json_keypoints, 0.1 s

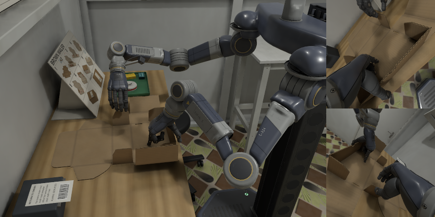R 591 -117 90, 0 24 -97, 1 97 24, 24, tips 15 27 124, 21 66 125, 4 66 126, -12 67 122, -28 69 109. L 454 47 25, -22 6 -97, -94 26 23, 69, tips 16 8 122, 15 -108 123, 7 -44 74, -10 -40 66, -22 -39 59. Base. Camera 595 849 678, -14 -84 -53, -99 16 0
{"right": {"points": [590.2, -145.9, 206.2, 590.4, -138.1, 84.4, 590.8, -95.1, 95.2], "thumb": [14.7, 27.0, 124.3], "index": [21.1, 66.5, 125.1], "middle": [3.7, 66.2, 125.6], "ring": [-12.3, 66.9, 121.7], "little": [-27.8, 68.9, 109.2]}, "left": {"points": [480.7, 40.2, 142.1, 412.4, 58.6, 35.4, 496.1, 35.4, 15.1], "thumb": [15.6, 8.3, 122.4], "index": [15.3, -108.0, 122.7], "middle": [6.5, -43.8, 74.0], "ring": [-9.9, -40.2, 65.9], "little": [-21.5, -39.3, 59.5]}, "base": [0.0, 0.0, 0.000]}

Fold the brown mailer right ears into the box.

{"right": {"points": [593.1, -147.6, 184.6, 593.1, -139.8, 62.8, 593.6, -96.9, 73.6], "thumb": [14.6, 26.9, 123.9], "index": [21.1, 66.7, 125.1], "middle": [3.7, 66.4, 125.1], "little": [-27.7, 68.8, 109.2]}, "left": {"points": [483.1, 39.7, 132.1, 412.0, 59.5, 27.6, 494.0, 36.9, 4.7], "thumb": [15.0, 8.0, 122.4], "index": [16.0, -110.0, 120.6], "middle": [6.5, -43.9, 74.1], "little": [-21.4, -39.2, 59.0]}}
